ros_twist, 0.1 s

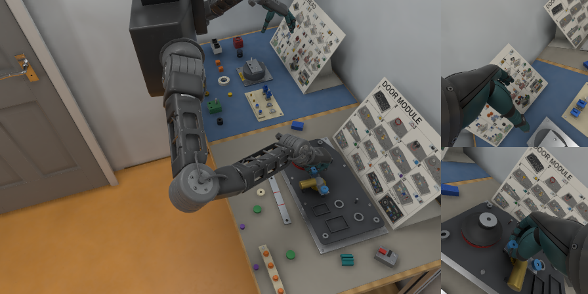R 425 -347 87, 1 1 -100, 95 30 1, 16, tips 14 32 124, 24 62 125, 6 62 124, -10 42 56. L 417 251 254, 0 -1 -100, -98 20 0, 96, tips 15 12 123, 21 -106 124, 4 -106 125, -13 -107 122. Base. Camera 109 -1035 1097, 1 64 -77, 99 -10 -8

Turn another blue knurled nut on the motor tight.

right_twist: {linear: {x: 0.000, y: 0.000, z: 0.000}, angular: {x: -0.05, y: -0.02, z: -1.91}}
right_gripper: {position: 0.001}
right_thumb: {thumb_x: 0.000, thumb_y: 0.000, thumb_z: 0.000}
right_index: {index_x: 0.000, index_y: 0.000, index_z: 0.000}
right_middle: {middle_x: 0.000, middle_y: 0.000, middle_z: 0.000}
right_ring: {ring_x: 0.000, ring_y: 0.000, ring_z: 0.000}
left_twist: {linear: {x: 0.000, y: 0.000, z: 0.000}, angular: {x: 0.00, y: 0.00, z: 0.00}}
left_gripper: {position: 0.096}
left_thumb: {thumb_x: 0.000, thumb_y: 0.000, thumb_z: 0.000}
left_index: {index_x: 0.000, index_y: 0.000, index_z: 0.000}
left_middle: {middle_x: 0.000, middle_y: 0.000, middle_z: 0.000}
left_ring: {ring_x: 0.000, ring_y: 0.000, ring_z: 0.000}
cmd_vel: {linear: {x: 0.000, y: 0.000}, angular: {z: 0.00}}
